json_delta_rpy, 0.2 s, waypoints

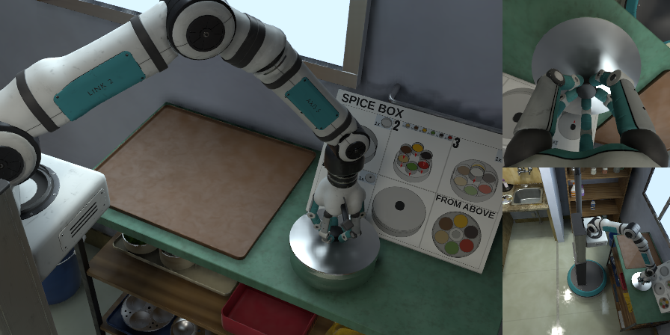R 471 -438 92, 0 0 -100, 47 88 0, 27, tips 0 -20 145, 20 -6 145, 13 18 145, -13 18 145, -20 -6 145. Base. Camera -487 -674 1101, 69 31 -65, 41 -91 0

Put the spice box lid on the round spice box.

{"arm": {"position": {"x": 0.1, "y": 0.2, "z": -7.3}, "grip": 0.08, "thumb": {"thumb_x": 0.0, "thumb_y": 18.5, "thumb_z": -10.7}, "index": {"index_x": -25.0, "index_y": 8.7, "index_z": -16.9}, "middle": {"middle_x": -15.9, "middle_y": -21.7, "middle_z": -16.8}, "ring": {"ring_x": 15.9, "ring_y": -21.7, "ring_z": -16.8}, "little": {"little_x": 25.1, "little_y": 8.0, "little_z": -16.6}}, "base": {"forward": 0.1, "left": -0.1, "turn_left": 0.0}}
